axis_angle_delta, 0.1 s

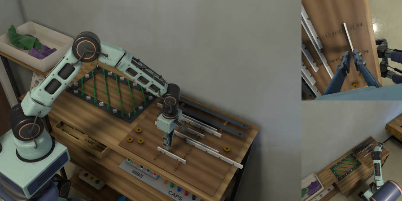R 395 -392 79, 0 0 -100, -100 3 0, 12. Base. Camera -388 -826 1147, 61 41 -67, 55 -83 0

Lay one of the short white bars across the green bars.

position: -0.4 -1.9 -0.7; rotation: -0.11 -0.09 0.99 1.5
